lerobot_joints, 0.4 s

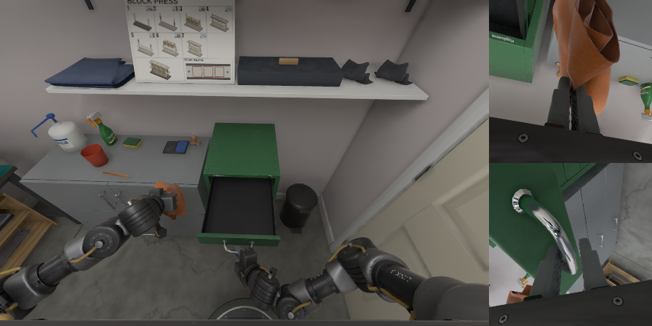R joints 33 12 -124 91 58 -51 -24, 359 27 854, 68 41 -61, -67 2 -74, 21. L joints 13 45 -44 129 0 -80 60, 493 279 1056, 73 8 -68, -8 100 3, 5. Torso joints 942. Base. Head 0 48. Camera 129 0 1636, 67 0 -74, 0 -100 0
{"right_j1.pos": 32.9, "right_j2.pos": 11.6, "right_j3.pos": -124.4, "right_j4.pos": 90.6, "right_j5.pos": 57.6, "right_j6.pos": -51.3, "right_j7.pos": -23.8, "right_grip.pos": 19, "left_j1.pos": 13.5, "left_j2.pos": 44.6, "left_j3.pos": -43.6, "left_j4.pos": 129.5, "left_j5.pos": 0.2, "left_j6.pos": -79.7, "left_j7.pos": 60.5, "left_grip.pos": 4, "t1.pos": 942.0, "forward.pos": 0.0, "left.pos": 0.0, "turn_left.pos": 0.0, "pan.pos": 0.1, "tilt.pos": 48.1}

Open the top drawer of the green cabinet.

{"right_j1.pos": 33.0, "right_j2.pos": 11.7, "right_j3.pos": -124.2, "right_j4.pos": 90.9, "right_j5.pos": 57.2, "right_j6.pos": -51.4, "right_j7.pos": -23.5, "right_grip.pos": 29, "left_j1.pos": 13.5, "left_j2.pos": 44.7, "left_j3.pos": -43.6, "left_j4.pos": 129.5, "left_j5.pos": 0.1, "left_j6.pos": -79.7, "left_j7.pos": 60.5, "left_grip.pos": 6, "t1.pos": 942.0, "forward.pos": 0.0, "left.pos": 0.0, "turn_left.pos": 0.0, "pan.pos": 0.1, "tilt.pos": 48.1}
